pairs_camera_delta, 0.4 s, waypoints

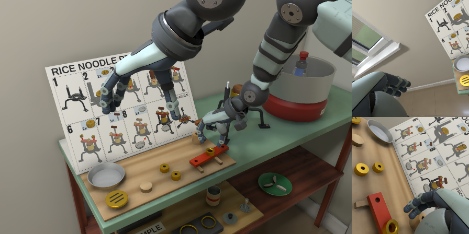R 102 70 888, -2 86 52, -88 -27 40, 36, tips 13 15 104, 20 64 105, 5 64 105, -8 34 56. L -47 -13 460, -2 86 51, 95 18 -27, 81, tips 13 10 103, 18 -89 104, 3 -89 105, -11 -90 102. Base. Camera 582, 2 -86 -52

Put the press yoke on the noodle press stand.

R: position x=-1 y=+26 z=+17 grip=-9 thumb thumb_x=+0 thumb_y=+5 thumb_z=+0 index index_x=+0 index_y=-5 index_z=+0 middle middle_x=+0 middle_y=-4 middle_z=+0 ring ring_x=+0 ring_y=+0 ring_z=-1 | L: position x=+0 y=+0 z=+1 | base forward=+0 left=+0 turn_left=+0.0
